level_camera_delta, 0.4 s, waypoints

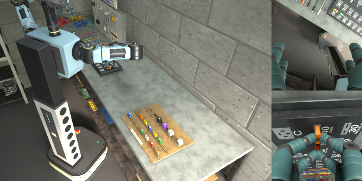R -208 912 1475, -27 89 37, -87 -6 -49, 1, tips 19 -7 129, 19 11 130, -19 5 130, -19 -4 130. L -532 567 1637, 0 100 0, 86 0 -51, 112, tips 19 66 131, 19 -66 131, -19 -66 131, -19 66 131. Base. Camera 1828, 1 63 78, 100 -1 0

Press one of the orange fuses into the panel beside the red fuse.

R500495500500500500508t500495500i500505500m500505500r500495500 L500500499 B500500500
